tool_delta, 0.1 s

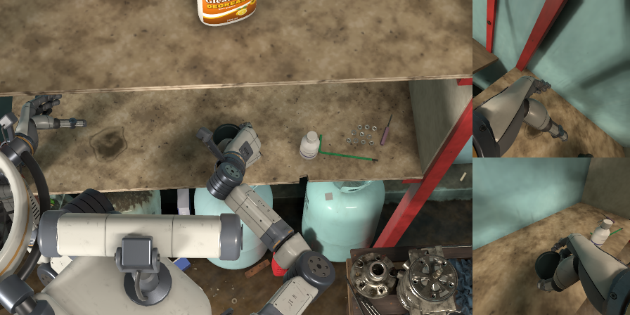R -9 1665 736, -36 80 48, 80 0 60, 49, tips 16 3 125, 15 90 126, 6 45 63, -10 43 56, -22 42 51. L -351 1523 740, 81 37 46, 57 -29 -77, 96, tips 15 12 123, 21 -106 124, 4 -106 125, -13 -107 122, -28 -104 102. Camera 1720, 1 92 38, 100 -1 0

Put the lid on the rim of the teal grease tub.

R501500498500500500511t500491500i500508500m500499505r500498503l500499503 L500500500
